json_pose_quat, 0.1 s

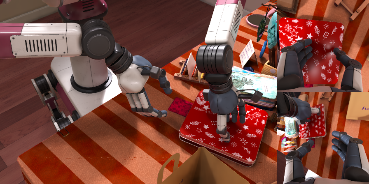R 614 -29 184, 36 52 -77, 48 -81 -32, 50, tips 0 -35 145, 23 33 146, 0 33 146, -23 33 147. L 716 150 69, 31 21 -93, 50 -86 -3, 60, tips 0 39 145, 23 -38 147, 0 -38 147, -23 -38 149. Camera 1020 -348 716, -61 38 -70, 52 85 0
{"right": {"position": [0.614, -0.029, 0.184], "rotation": [0.228, -0.920, -0.202, -0.248], "gripper": 0.050, "thumb": [0.000, -0.035, 0.145], "index": [0.023, 0.033, 0.146], "middle": [0.000, 0.033, 0.146], "ring": [-0.023, 0.033, 0.147]}, "left": {"position": [0.716, 0.150, 0.069], "rotation": [0.062, -0.949, -0.253, -0.179], "gripper": 0.060, "thumb": [0.000, 0.039, 0.145], "index": [0.023, -0.038, 0.147], "middle": [0.000, -0.038, 0.147], "ring": [-0.023, -0.038, 0.149]}}

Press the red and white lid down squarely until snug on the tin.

{"right": {"position": [0.615, -0.029, 0.183], "rotation": [0.228, -0.920, -0.202, -0.247]}, "left": {"position": [0.712, 0.151, 0.061], "rotation": [0.050, -0.947, -0.258, -0.183], "ring": [-0.023, -0.032, 0.148]}}
